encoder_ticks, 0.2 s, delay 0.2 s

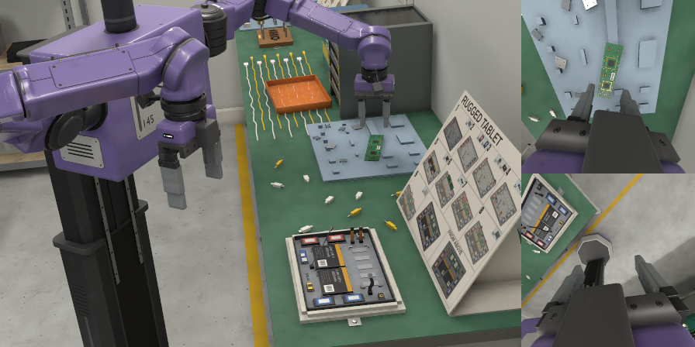R joints 153 66 48 129 -26 -110 89, 369 -248 333, 0 0 -100, 0 -100 0, 94. L joints 82 104 80 105 59 87 -97, 341 565 96, -3 5 -100, 96 28 -2, 48. Torso joints 816. Base. Camera 1003 -1065 882, -47 75 -46, 87 49 -8
3793,2800,2589,3512,1748,796,3061,94,2977,3227,2953,3241,2719,3040,948,48,816,0,0,2048

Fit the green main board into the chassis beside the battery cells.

3793,2800,2589,3512,1748,796,3061,94,2971,3206,2895,3207,2739,2956,974,48,816,0,0,2048
